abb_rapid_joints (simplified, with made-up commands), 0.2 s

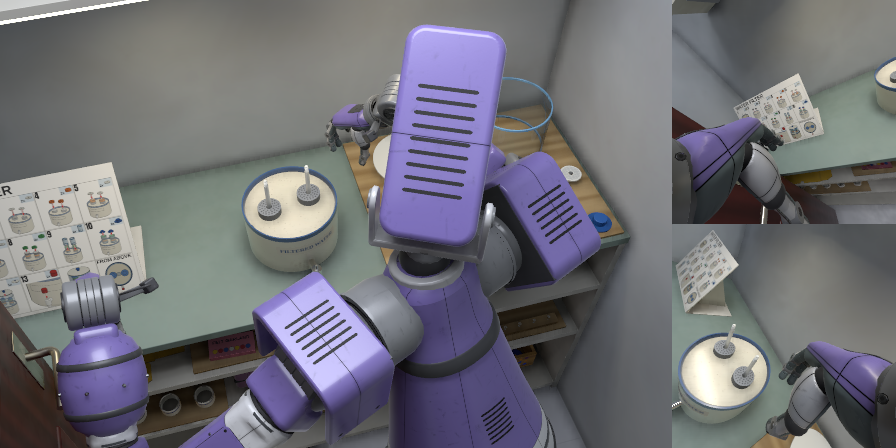R joints 51 41 -19 120 44 -94 25, 487 -206 261, 2 2 -100, 98 21 3, 56, tips 15 11 125, 24 82 126, 7 82 125, -10 40 66. L joints 21 60 25 127 64 -96 21, 392 376 312, 0 0 -100, -100 0 0, 96, tips 15 12 123, 21 -106 124, 4 -106 125, -13 -107 122. Torso joints 496. Base. Camera -337 417 1307, 51 -36 -78, -61 -80 -3
T_ROB_R: MoveAbsJ [51.3,40.7,-19.0,120.3,43.8,-94.2,24.8], v10, fine, tool0;
T_ROB_R: g_MoveTo 55.9;
T_ROB_R: Set_thumb [14.7,11.3,124.7];
T_ROB_R: Set_index [24.1,82.1,125.8];
T_ROB_R: Set_middle [6.5,82.3,125.1];
T_ROB_R: Set_ring [-10.1,40.2,65.7];
T_ROB_L: MoveAbsJ [21.1,60.4,24.7,126.8,63.5,-95.6,21.0], v10, fine, tool0;
T_ROB_L: g_MoveTo 96.0;
T_ROB_L: Set_thumb [15.0,12.0,123.1];
T_ROB_L: Set_index [21.1,-105.6,124.2];
T_ROB_L: Set_middle [4.0,-106.2,125.3];
T_ROB_L: Set_ring [-12.6,-106.9,121.5];
Set_torso [496.3];
Set_base [0.0,0.0,0.0];

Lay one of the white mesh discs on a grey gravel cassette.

T_ROB_R: MoveAbsJ [38.6,48.9,-9.7,126.1,45.3,-90.8,27.8], v400, fine, tool0;
T_ROB_R: g_MoveTo 55.8;
T_ROB_R: Set_thumb [14.7,11.4,124.7];
T_ROB_R: Set_index [24.1,82.3,125.8];
T_ROB_R: Set_ring [-10.1,40.9,65.1];
T_ROB_L: MoveAbsJ [21.1,60.4,24.7,126.9,63.5,-95.7,21.1], v10, fine, tool0;
